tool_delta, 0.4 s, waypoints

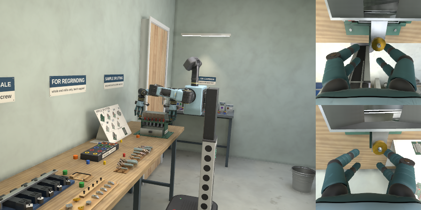R -166 457 2508, -14 99 3, -29 -1 -96, 51, tips 19 -27 131, 19 40 132, -19 28 131, -19 -28 131. L 156 459 2365, 0 100 0, 29 0 96, 50, tips 19 40 132, 19 -27 131, -19 -28 131, -19 28 131. Base. Camera 623, 1 14 99, 100 -5 0

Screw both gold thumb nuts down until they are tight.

R498525499499499492480t500499500i500478497m500500500r500499500 L493520500500500493481t499479497i500499500m500500500r500500500 B500500500
